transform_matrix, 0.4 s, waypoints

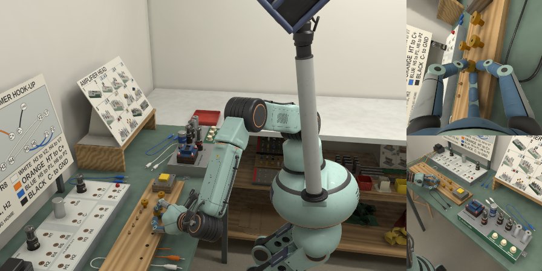R 365 431 896, 78 -50 -38, -32 20 -93, 17, tips 0 -22 147, 12 5 145, -13 5 145. Base. Camera -87 1375 1668, 27 -86 -42, -96 -29 -1
matrix: -0.540 -0.316 0.780 0.365 -0.842 0.203 -0.500 0.431 0.000 -0.927 -0.376 0.896; gripper: 0.017; thumb: 0.000 -0.022 0.147; index: 0.012 0.005 0.145; middle: -0.013 0.005 0.145
base: 0.000 0.000 0.000

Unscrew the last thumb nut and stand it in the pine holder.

matrix: -0.540 -0.318 0.779 0.366 -0.842 0.204 -0.500 0.430 0.000 -0.926 -0.378 0.895; gripper: 0.044; thumb: 0.000 -0.026 0.147; index: 0.028 0.017 0.146; middle: -0.028 0.018 0.147
base: 0.000 0.000 -0.001
